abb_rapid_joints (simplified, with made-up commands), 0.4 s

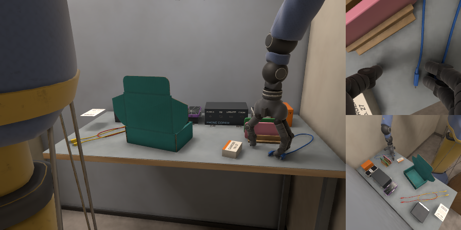R joints 70 118 -122 110 -39 -6 -126, 123 -804 24, 3 1 -100, -93 -38 -3, 74, tips 0 -49 176, 15 47 178, -15 47 178. Torso joints 847. Base. Camera -478 -249 400, 90 -31 -31, -34 -94 -5
MoveAbsJ [70.3,117.7,-121.8,110.1,-38.8,-5.5,-125.7], v10, fine, tool0;
g_MoveTo 74.2;
Set_thumb [0.0,-49.3,176.4];
Set_index [15.2,47.4,177.8];
Set_middle [-15.2,47.4,177.8];
Set_torso [846.6];
Set_base [0.0,0.0,0.0];

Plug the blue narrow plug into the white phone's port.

MoveAbsJ [70.2,119.2,-122.0,109.9,-38.6,-4.8,-127.3], v50, fine, tool0;
g_MoveTo 74.5;
Set_thumb [0.0,-50.0,176.5];
Set_index [15.2,47.3,177.9];
Set_middle [-15.2,47.3,177.9];
Set_torso [845.6];
